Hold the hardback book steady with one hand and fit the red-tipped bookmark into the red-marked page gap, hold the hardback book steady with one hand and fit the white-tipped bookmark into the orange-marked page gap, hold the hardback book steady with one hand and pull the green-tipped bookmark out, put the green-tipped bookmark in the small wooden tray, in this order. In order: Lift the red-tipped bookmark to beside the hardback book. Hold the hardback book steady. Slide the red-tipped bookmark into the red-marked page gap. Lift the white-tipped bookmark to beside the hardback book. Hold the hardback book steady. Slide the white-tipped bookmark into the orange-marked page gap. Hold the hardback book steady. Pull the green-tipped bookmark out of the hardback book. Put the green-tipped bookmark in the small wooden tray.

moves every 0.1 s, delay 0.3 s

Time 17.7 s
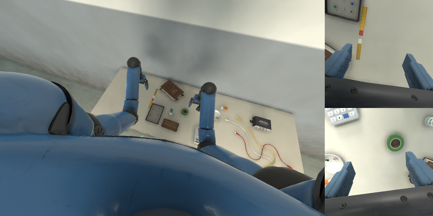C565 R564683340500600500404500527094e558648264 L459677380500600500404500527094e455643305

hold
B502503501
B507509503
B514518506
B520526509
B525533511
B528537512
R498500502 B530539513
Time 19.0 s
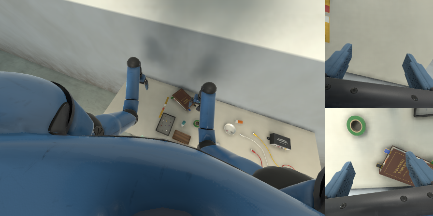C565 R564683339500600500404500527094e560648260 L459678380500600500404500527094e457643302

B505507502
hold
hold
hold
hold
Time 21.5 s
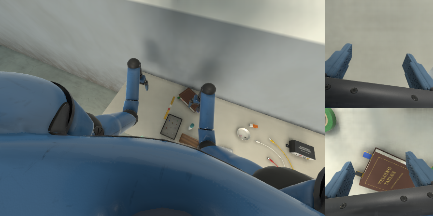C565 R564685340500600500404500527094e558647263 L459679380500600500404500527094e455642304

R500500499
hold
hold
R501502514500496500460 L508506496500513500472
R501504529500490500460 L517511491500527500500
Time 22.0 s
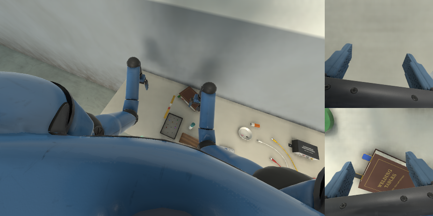C565 R564683340500600500404500527094e558648264 L459677381500600500404500527094e455643305

R501506542500486500460 L522510488500536500500
R501507551500483500500 L524506488500539500500
R501507555501482500500 L525504487500540500500
R501507553501483500460 L525502487500541500500
R501505543501486500500 L524502487500541500500
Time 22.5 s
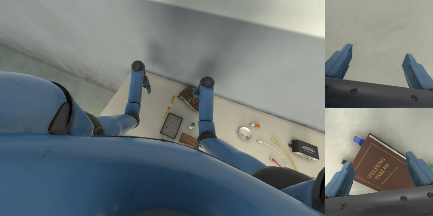C565 R564685354500600499401500511087e559644274 L466681376500600500424500565086e456645301

R501503531501490500500 L524502487500541500500
R500501516501495500500 L525502486500541500500
R500499505501498500500 L525502486499540500500
L524502486499540499500
L524502487500541499500
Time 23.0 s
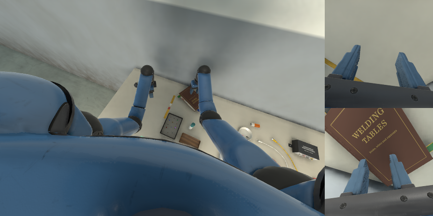C565 R565689376500600499401500485040e560629296 L480682369499600500492500600066e460646296

L524502487500541500500
L525502487500541500500
L525502487500540499500
L524503487500540499500
L524504486500541500500
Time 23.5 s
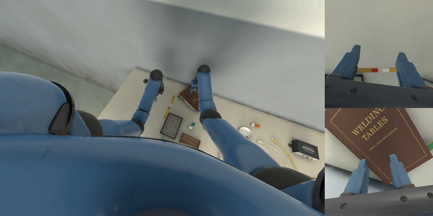C565 R565688377500600500401500484040e560628298 L494683362499600500564500577066e464647292

L524504486500541500500
L524504487500541500500
L524504487500540500500
L522503489500535500500
L517502491500528499500
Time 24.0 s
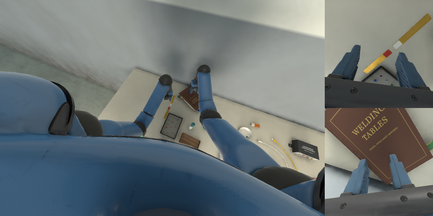C565 R565688377500600500401500484040e560628298 L507685355500600500600500509066e467648289

L509501495499516499500
hold
L500500500500500500500
hold
L500502498500500500495
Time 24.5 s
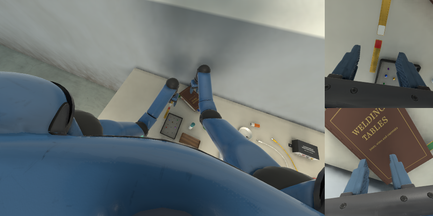C565 R565688377500600500401500484040e560628298 L516687350500600500592500460066e469647288

L497511494
L495522489
L494526487
L494524488500501500495
L496515493
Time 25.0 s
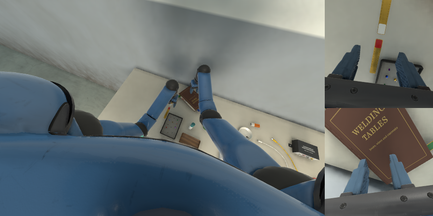C565 R565688377500600500401500484040e560628297 L515690348500600500592500460066e469648287

L499505498501500500495
hold
L500499500500500500495
hold
L500499500500500500495
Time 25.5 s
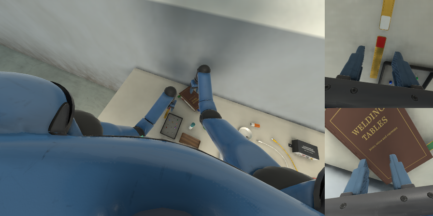C565 R565688377500600500401500484040e560628297 L513699345500600500591500459051e465650282

L500500500
L500500500500500500495
hold
L500499500500500500495
hold
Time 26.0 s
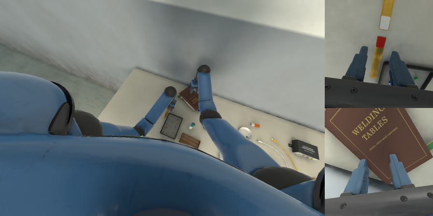C565 R565688377500600500401500484040e560628297 L513699345500600500591500459037e465650282

L500500500500500500496
hold
L500501499
L500507499
L500513500
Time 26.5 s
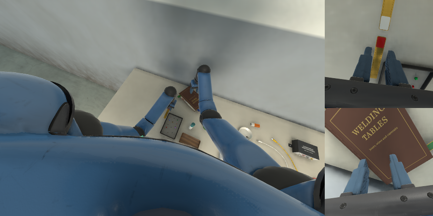C565 R565688377500600500401500484040e560628297 L513699345500600500591500459027e465650282

L500513500
L499509500
L500508500
L500507500
L500504500
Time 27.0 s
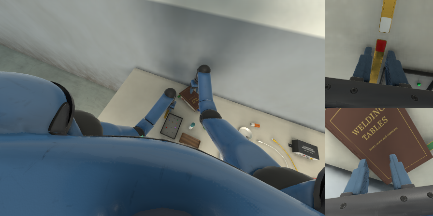C565 R565688377500600500401500484040e560628297 L513704345500600500591500459027e465650281

L500504500500500500495
hold
hold
hold
L500504500500500500495
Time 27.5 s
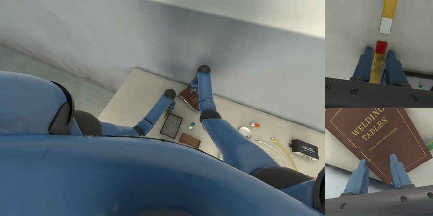C565 R565688377500600500401500484040e560628298 L513705345500600500591500459027e465650282

hold
L500504500500500500495
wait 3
L500490500
L500475500500498500505
R500500500 L500465503500489500500
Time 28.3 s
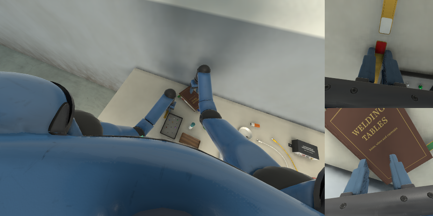C565 R565688377500600500401500484040e560628298 L513705345500600500591500459017e465650282

L500464506500477500500
L501475509500468500500
L501489511499462500500
L500497512499459500500
L501498513500459500500
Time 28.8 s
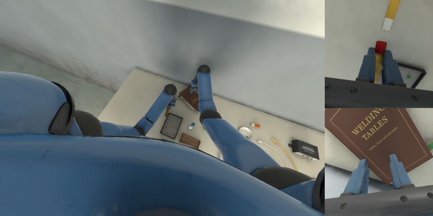C565 R565688377500600500401500484040e560628297 L513692346500600500597500476017e466649283

L501499512500459500500
L501498512500459500500
L501498511500459501500
L501498511500458501500
L500499512500458500500
